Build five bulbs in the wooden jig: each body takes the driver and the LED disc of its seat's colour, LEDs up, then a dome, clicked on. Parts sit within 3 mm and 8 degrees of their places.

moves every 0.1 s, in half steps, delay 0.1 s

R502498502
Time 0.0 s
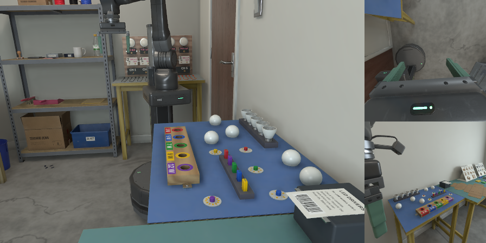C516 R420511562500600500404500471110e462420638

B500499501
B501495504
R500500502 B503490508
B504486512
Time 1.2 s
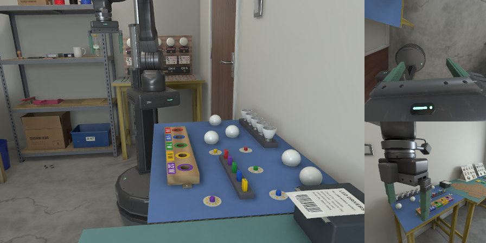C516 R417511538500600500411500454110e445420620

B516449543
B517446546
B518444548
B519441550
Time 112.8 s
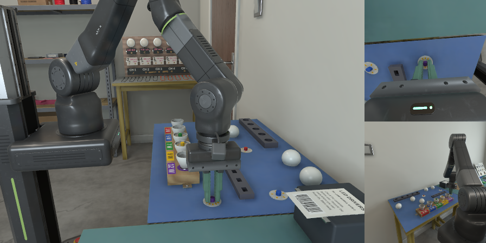C516 R515587380500600500401500489011e480453421

R495462507
R486442523
R478432543
R467436565
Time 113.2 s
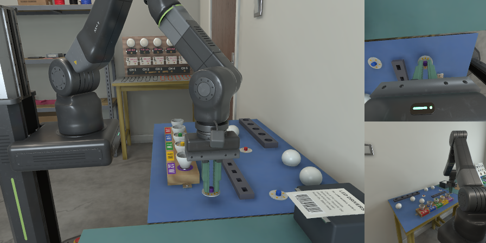C516 R514578383500600500401500489011e473444427

R460446581
R455452584
R456458581
R464470568
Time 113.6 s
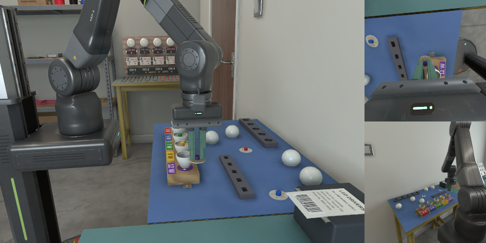C516 R505566400500600500401500489011e462433440

R473484552
R484506532
R491522516
R497518507
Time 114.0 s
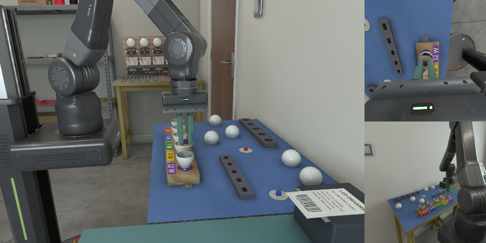C516 R500565410500600500401500489011e460431444

hold
hold
R498498500
hold
hold
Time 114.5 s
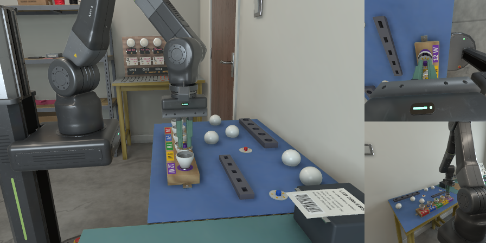C516 R500566410500600500401500489011e461431444

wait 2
R498510500
R498520500
R500522500
R500520500
R498518500
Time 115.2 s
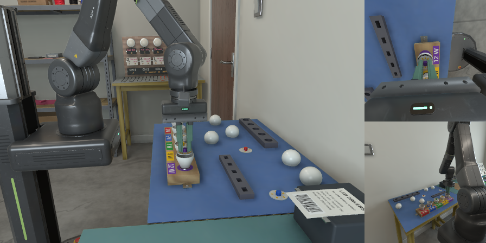C516 R500570410500600500401500489011e465433442

R498514500500500500504
R498508500
R498498502
R498480502
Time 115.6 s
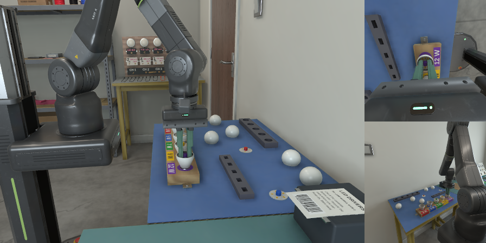C516 R500573410500600500401500489015e466434441

R502462500
R517454493
R536458485500500500509
R560480474
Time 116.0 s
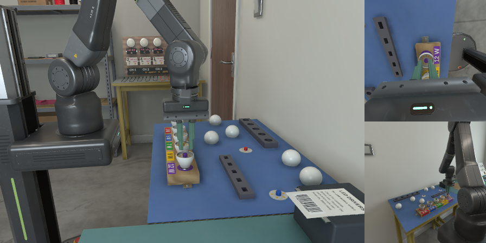C516 R503565409500600500401500489024e462431443

R581502465
R592514458
R594516458
R594518458
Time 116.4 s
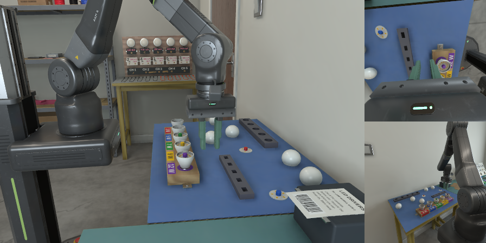C516 R519565402499600501401499489024e470437439

R594518460
R594516460
R590516461
R579522465
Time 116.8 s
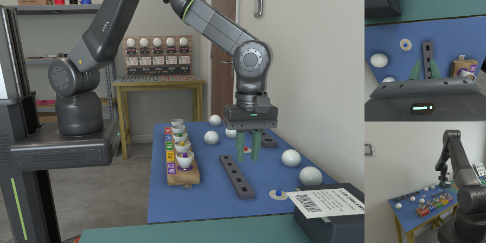C516 R543570391499600501401499489024e487454432

R564526472
R537530483
R513532493
R502518500
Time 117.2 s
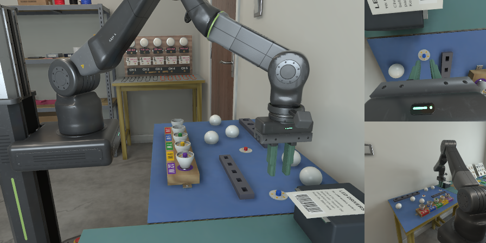C516 R554577386499600501401499489024e494464429

R498504502
R498498502
hold
R498500500
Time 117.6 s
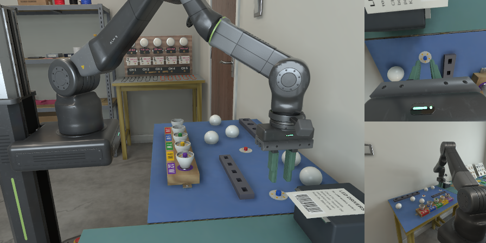C516 R555578386500600500401500489024e494464429

R498508502
R498518502
R498528502
R498530500
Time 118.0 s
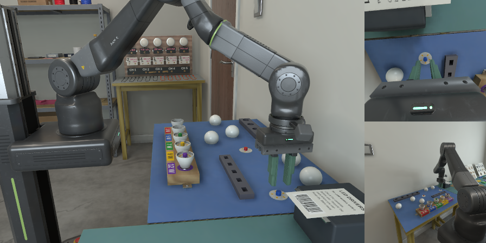C516 R555582386500600500401500489024e495467428

R498526500
R498518500
R498508502
hold
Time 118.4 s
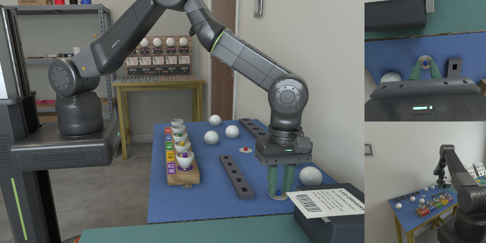C516 R555587385500600500401500489024e497469428

hold
R498498500500500500485
hold
hold
hold
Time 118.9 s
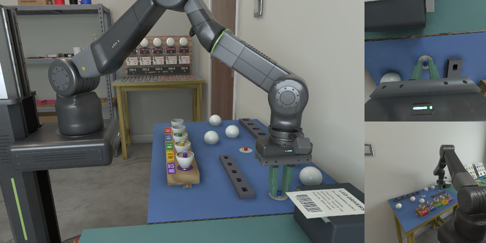C516 R555587385500600501401500489011e497469427

R496494503
R496480503
R495462507498500498497
R486450521
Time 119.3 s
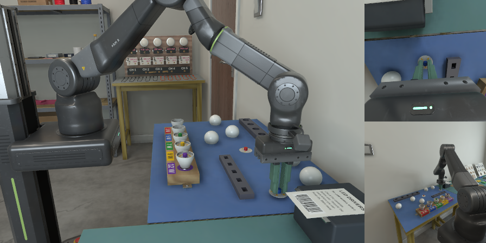C516 R554583386500600500401500489011e495466429

R471446540500500500500
R456456559
R445472575
R439482585
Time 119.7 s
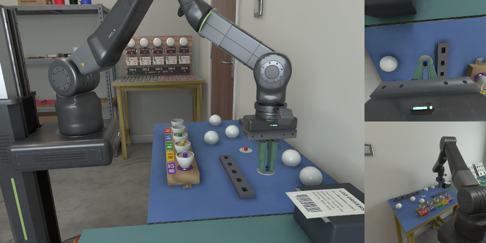C516 R546574398500600500401500489011e488454436

R439482585
R438482583
R438482583
R439482585
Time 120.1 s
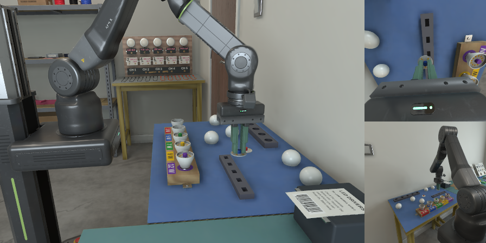C516 R533571416500600500401500489011e479442447

R439482585
R439484585
R439484585
R438482583
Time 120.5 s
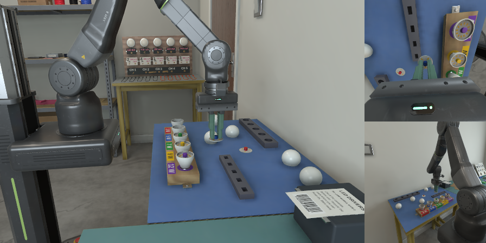C516 R519567435500600500401500489011e469434457

R438482583
R438484583
R438484583
R440482582
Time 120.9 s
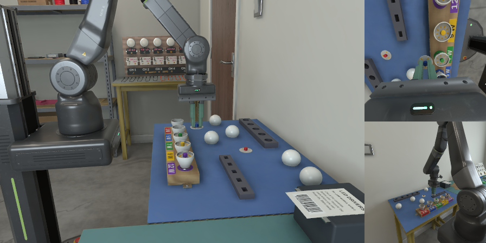C516 R508564451500600499401500489011e461429465

R442484580
R450494568
R461504552
R477518531
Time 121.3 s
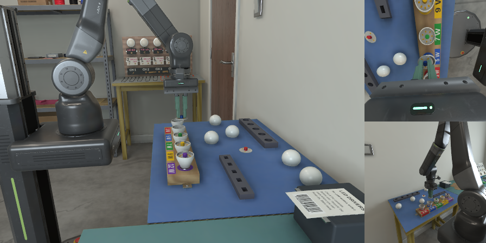C516 R495563469500600499401500489011e449424473

R490526514
R497520505
hold
hold
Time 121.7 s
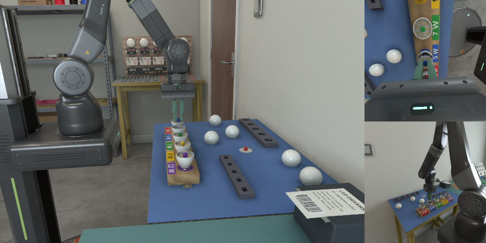C516 R494566470500600500401500489011e452425475

hold
hold
hold
R500500498
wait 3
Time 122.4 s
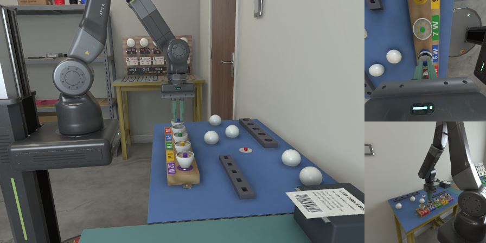C516 R494567470500600500401500489011e452426475

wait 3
R500510498
R500520498
R500522498
R498518498
R498516500
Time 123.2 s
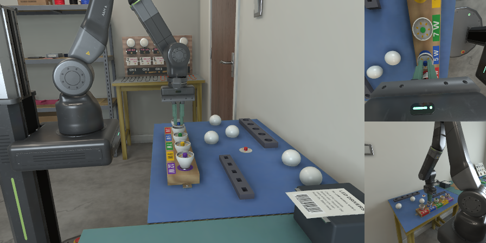C516 R494571470500600500401500489011e457428476

R498514500500500500504
R500508500
hold
hold
